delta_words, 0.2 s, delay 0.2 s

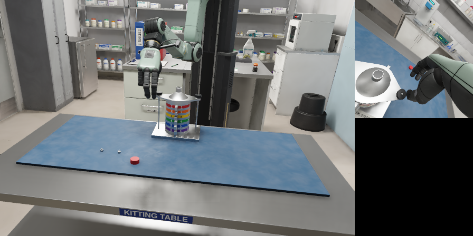R -82 311 1014, 0 100 0, -12 0 -99, 42, tips 18 28 148, 31 89 150, 8 89 150, -13 48 80. Base. Camera 510, 2 38 92, 100 -4 0

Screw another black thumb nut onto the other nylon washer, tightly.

R down 1 away 6 tipaway 0 open 6t500495501i500500500m500499500r500500500 B500500500
